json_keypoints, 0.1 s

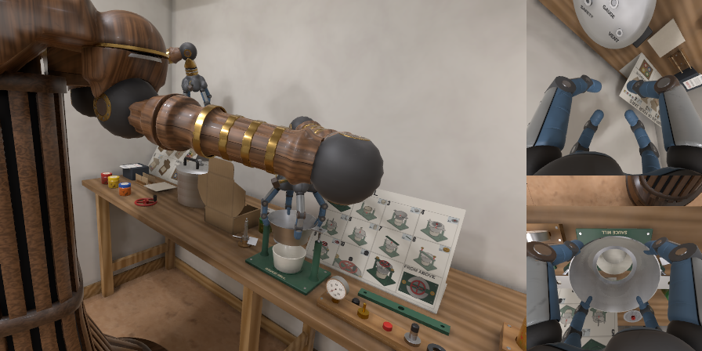R 537 -293 946, 0 0 -100, 53 85 0, 143, tips 0 -83 179, 79 0 179, 0 80 179, -79 0 179. L 607 545 1229, 29 17 -94, -93 -17 -32, 69, tips 0 45 179, 45 0 179, 0 -44 179, -44 0 178. Base. Camera -72 -902 1304, 60 76 -25, 80 -60 8
{"right": {"points": [537.2, -292.7, 1066.3, 493.4, -361.5, 946.3, 580.2, -223.6, 946.2], "thumb": [0.0, -82.9, 178.6], "index": [79.3, 0.0, 178.6], "middle": [-0.2, 79.6, 178.7], "ring": [-78.9, 0.0, 178.7]}, "left": {"points": [572.0, 525.1, 1342.0, 565.5, 537.6, 1214.7, 648.8, 553.3, 1243.4], "thumb": [0.0, 44.5, 178.8], "index": [44.6, 0.0, 178.5], "middle": [-0.1, -44.5, 178.6], "ring": [-44.1, -0.3, 178.5]}, "base": [0.0, 0.0, 0.000]}

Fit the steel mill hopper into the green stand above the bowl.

{"right": {"points": [537.3, -292.7, 1063.6, 496.9, -355.1, 943.7, 576.8, -230.1, 943.5], "thumb": [0.0, -73.2, 178.7], "index": [63.3, 0.0, 178.5], "middle": [0.0, 62.8, 178.0], "ring": [-62.8, 0.1, 178.2]}, "left": {"points": [572.2, 525.1, 1341.8, 565.8, 537.7, 1214.6, 648.9, 553.3, 1243.3], "thumb": [0.0, 44.5, 179.3], "index": [44.8, 0.0, 178.3], "middle": [-0.1, -44.7, 178.4], "ring": [-44.4, -0.3, 178.6]}, "base": [0.0, -0.2, 0.000]}
